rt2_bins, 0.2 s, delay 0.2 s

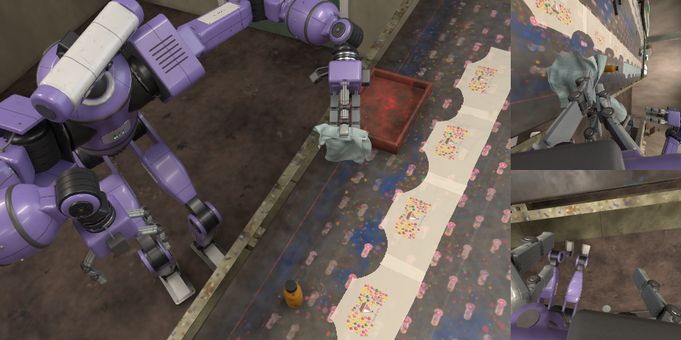R 481 -154 221, 0 0 -100, 0 -100 0, 128. L 508 433 169, 61 -64 -48, 33 -34 88, 0. Camera 1105 -122 1086, -56 27 -78, 61 78 -17

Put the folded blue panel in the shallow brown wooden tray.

0 128 128 128 128 128 128 0 112 133 131 129 130 158 252
